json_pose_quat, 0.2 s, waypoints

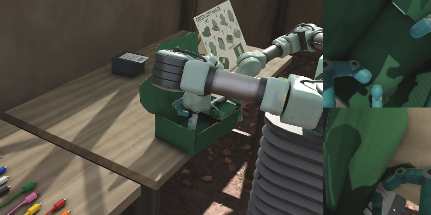R 448 -124 780, 17 53 -83, -24 -79 -56, 83, tips 0 -110 128, 17 10 108, -17 10 108. L 483 40 836, 26 -11 -96, -45 -89 -2, 84, tips 0 112 126, 16 -9 108, -16 -10 108. Base. Camera -67 1107 1539, 46 -75 -48, -84 -55 5
{"right": {"position": [0.448, -0.124, 0.780], "rotation": [0.289, -0.946, 0.142, -0.046], "gripper": 0.083, "thumb": [0.000, -0.110, 0.128], "index": [0.017, 0.010, 0.108], "middle": [-0.017, 0.010, 0.108]}, "left": {"position": [0.483, 0.040, 0.836], "rotation": [0.025, 0.962, -0.231, 0.143], "gripper": 0.084, "thumb": [0.000, 0.112, 0.126], "index": [0.016, -0.009, 0.108], "middle": [-0.016, -0.010, 0.108]}, "base": [0.000, 0.000, 0.000]}

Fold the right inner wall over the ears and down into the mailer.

{"right": {"position": [0.447, -0.123, 0.780], "rotation": [0.291, -0.945, 0.143, -0.044], "gripper": 0.082, "thumb": [0.000, -0.107, 0.129], "index": [0.017, 0.009, 0.108]}, "left": {"position": [0.482, 0.023, 0.809], "rotation": [0.024, 0.962, -0.231, 0.143], "index": [0.016, -0.010, 0.108], "middle": [-0.017, -0.009, 0.108]}}
